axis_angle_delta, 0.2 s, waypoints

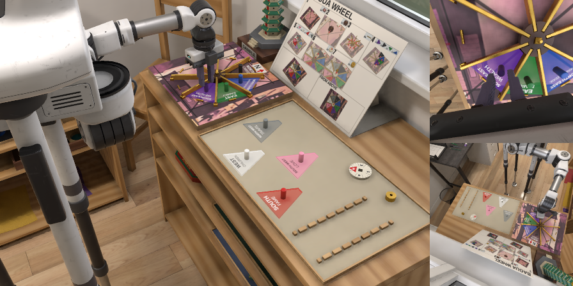R 567 414 69, 0 0 -100, 95 32 0, 24. Base. Camera 243 -871 939, 19 74 -65, 96 -29 -4

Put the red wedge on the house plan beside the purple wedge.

position: 0.4 -3.1 1.2; rotation: -0.01 0.00 -1.00 3.1; gripper: 2.8
base: 0.0 0.0 0.0
